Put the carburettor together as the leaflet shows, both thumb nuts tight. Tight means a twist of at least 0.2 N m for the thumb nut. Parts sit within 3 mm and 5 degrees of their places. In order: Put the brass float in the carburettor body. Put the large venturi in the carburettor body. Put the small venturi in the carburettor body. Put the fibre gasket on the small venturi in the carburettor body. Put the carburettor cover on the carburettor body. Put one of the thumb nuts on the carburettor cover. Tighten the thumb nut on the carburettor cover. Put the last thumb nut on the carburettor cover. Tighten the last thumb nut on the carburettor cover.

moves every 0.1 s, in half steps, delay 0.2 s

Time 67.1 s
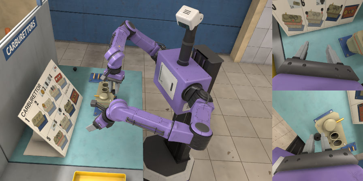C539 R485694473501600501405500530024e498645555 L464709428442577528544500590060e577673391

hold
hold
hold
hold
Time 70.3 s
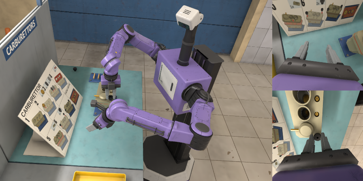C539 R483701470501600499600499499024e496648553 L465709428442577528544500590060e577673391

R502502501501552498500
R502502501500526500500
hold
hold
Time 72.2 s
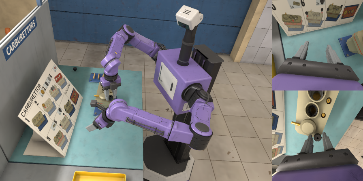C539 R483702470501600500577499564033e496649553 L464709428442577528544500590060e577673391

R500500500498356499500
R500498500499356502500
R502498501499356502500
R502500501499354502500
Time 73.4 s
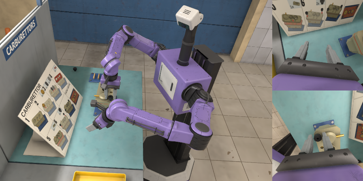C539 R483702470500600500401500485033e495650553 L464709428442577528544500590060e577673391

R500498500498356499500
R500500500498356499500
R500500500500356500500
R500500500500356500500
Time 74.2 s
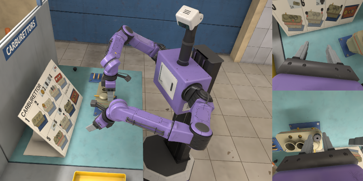C539 R483702470501600500529500404033e495650553 L464709428442577528544500590060e577673391

R500498500500454500500
R500500500500500500500
R500500500500558500500
R500500500500604500500
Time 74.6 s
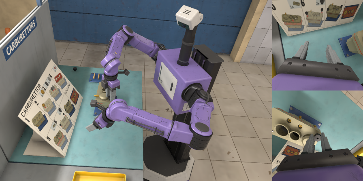C539 R483702470501600500562500422024e495650553 L464709429442577528544500590060e577673391

R500500500500634500500
R500500500500642500500
R500500500500644500500
R500498500502644501500e506494499
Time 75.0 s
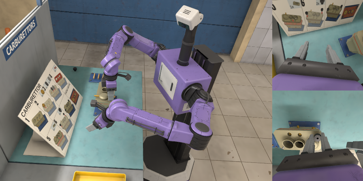C539 R483702470501600500499500400024e495650553 L464709428442577528544500590060e577673391

R500498500502646501500
R500498500502646501500
R500498500501646498500
R500498500501644498500
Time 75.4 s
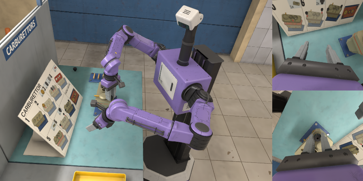C539 R483702470501600500423500436024e495650553 L465709428442577528544500590060e577674391

R500498500501644498500
R500498500501644498500
R500498500501646498500
R500498500501646498500
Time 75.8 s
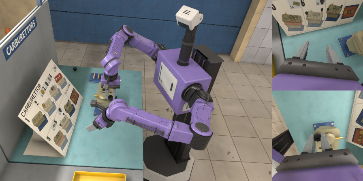C539 R483702470501600500401501517024e495650553 L464709428442577528544500590060e577674391

R500498500503646500500
R500498500502644501500
R500498500502644501500
R500498500500644500500e504492501
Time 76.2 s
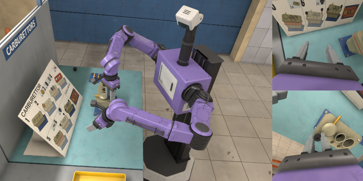C539 R483702470501600500449501586024e495650553 L464709428442577528544500590060e577674391

R500498500501646498500
R500498500503646500500
R500498500503646500500
R500498500503644500500
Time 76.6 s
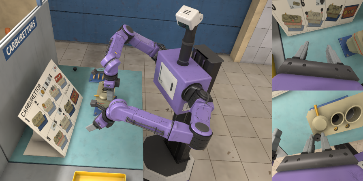C539 R483702470501600499533500594024e496649553 L464709429442577528544500590060e577673391

R500498500503644500500
R501498498503644500500
R501498498501644498500
R501498498500640500500
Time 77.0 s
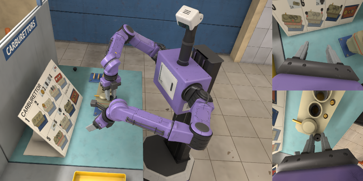C539 R483702470501600500593499536024e496649553 L464709429442577528544500590060e577673391

R500498500500620500500
R500498500500594500500
R500498500500556500500
hold
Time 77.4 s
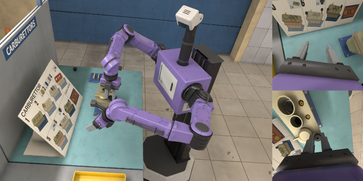C539 R483702470501600500593499464024e496648553 L464709428442577528544500590060e577673391

hold
hold
R500498500500484500510
R500498500500464500509
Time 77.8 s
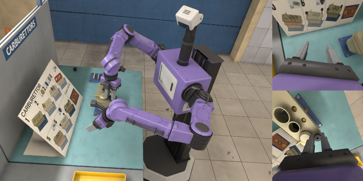C539 R483702470501600500588499453024e496648553 L464709428442577528544500590060e577673391

R500500500500424500500
R500500500500390500500
R500500500500366500500
R500500500500360500500
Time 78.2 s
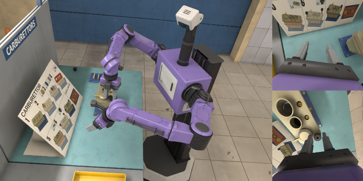C539 R483702470501600500599499488033e496649553 L464709428442577528544500590060e577673391

R502500501500358500500
R502500501500358500500
R502500501498356499500
R500500500498356499500
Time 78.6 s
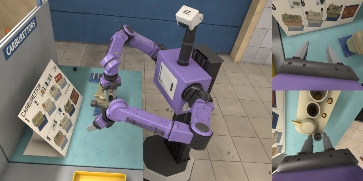C539 R483702470501600500575499566033e496649553 L464709428442577528544500590060e577673391

R500500500497356500500
R500500500499356502500
R500500500499356502500
R500498500500358500500
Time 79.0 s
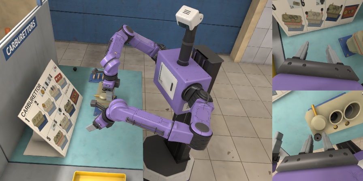C539 R483702470501600500498500600033e495649553 L464709428442577528544500590060e577673391

R500498500498358499500
R500500500498358499500
R500500500498356499500
R500500500499356502500
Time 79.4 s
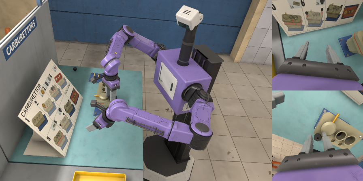C539 R483702470501600500424501564033e495650553 L464709428442577528544500590060e577673391

R500500500499356502500
R500500500497356500500
R500500500498358499500
R500500500498358499500
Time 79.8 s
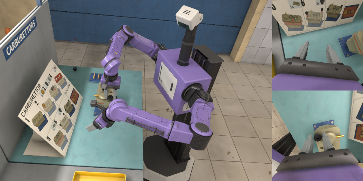C539 R483702470500600500401500484033e495650553 L465709428442577528544500590060e577673391

R500500500500358500500
R502500501500356500500
R502500501500356500500
R500500500500356500500
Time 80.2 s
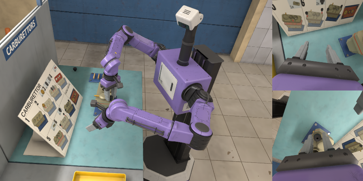C539 R483702470501600500447500415033e495650553 L464709428442577528544500590060e577673391

R499498502498358499500
R499500502500362500500
R500500500500382500500
R500500500500410500480
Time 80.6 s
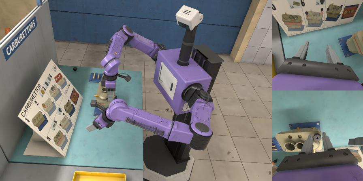C539 R483702470501600500529500404033e495650553 L464709428442577528544500590060e577673391

R500498500500456500500
R500500500500500500500
R500500500500558500500
R500500500500602500500
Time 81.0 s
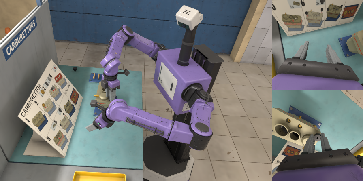C539 R483702470501600500562500421024e495650553 L464709428442577528544500590060e577673391

R500500500500632500500
R500500500500642500500
R500500500500644500500e503494500
R500498500500646500500
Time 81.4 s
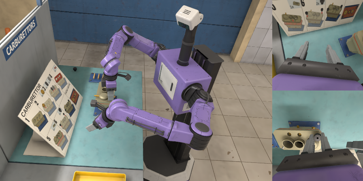C539 R483702470501600500498500400024e495650553 L464709429442577528544500590060e577673391

R501498498502646501500
R501498498503646500500
R501498498501644498500
R501498498501644498500
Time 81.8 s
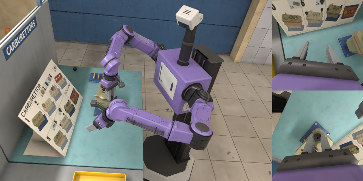C539 R483702470500600500423500437024e495649553 L464709429442577528544500590060e577673391

R501498498500644500500
R501498498501646498500
R500498500501646498500
R500498500501646498500
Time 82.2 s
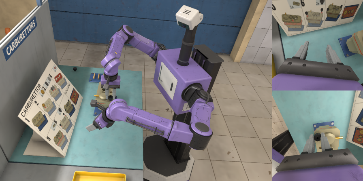C539 R483702470501600500402501518024e495649553 L464709429442577528544500590060e577673391

R500498500500644500500
R500498500500644500500
R500498500502644501500
R500498500501646498500
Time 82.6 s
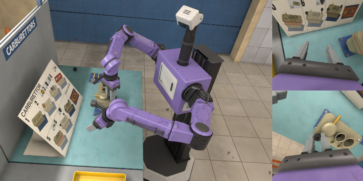C539 R483702470501600499450501586024e495649554 L464709428442577528544500590060e577673391

R500498500501646498500
R500498500503646500500
R500498500503644500500
R500498500503644500500e506492495
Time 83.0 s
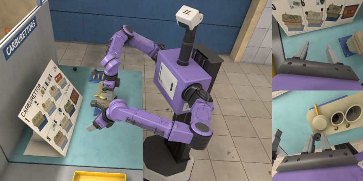C539 R483702470501600499534500594024e495650554 L464709428442577528544500590060e577673391

R500498500503644500500
R500498500503644500500
R500498500501644498500
R500498500501642498500
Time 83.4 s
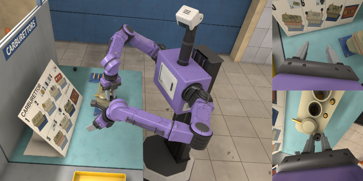C539 R483702470500600500593500536024e496649553 L464709428442577528544500590060e577673391

R500498500501620498500
R500498500500592500500
R500498500500554500500
R500498500500526500500
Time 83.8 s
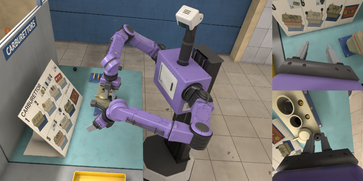C539 R483702470501600500593499463024e496649553 L464709428442577528544500590060e577673391

hold
hold
hold
hold
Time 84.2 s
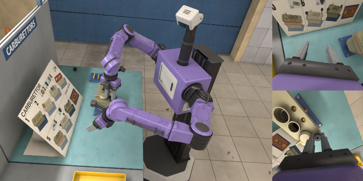C539 R483702470501600500588499453024e496649553 L464709428442577528544500590060e577673391

hold
hold
R500496500
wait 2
R500496500500484500510
R500496500500464500509
R502500501500424500500
R502502501500390500500
R502502501500366500500
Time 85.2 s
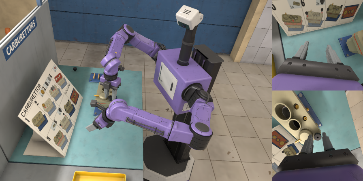C539 R483701470501600500595499470033e496648553 L465709428442577528544500590060e577673391

R500500500500360500500
R500500500498358499500
R500500500498358499500
R500500500498356499500
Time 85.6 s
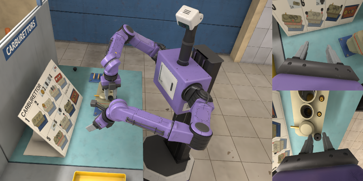C539 R483701470501600500587499549033e496649553 L464709428442577528544500590060e577673391

R500498500499356502500
R500498500499356502500
R502498501499356502500
R500500500500356500500
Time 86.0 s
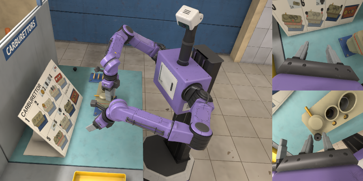C539 R483701470501600500520500598033e495649553 L464709428442577528544500590060e577673391

R500500500498358499500
R500500500498358499500
R500500500497358500500
R500500500499356502500
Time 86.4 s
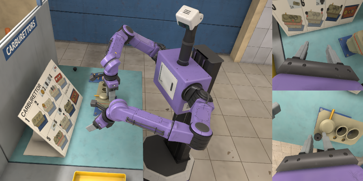C539 R483701470501600500439501579033e495649553 L464709428442577528544500590060e577673391

R500500500499356502500
R500500500500356500500
R500500500498356499500
R500500500498358499500
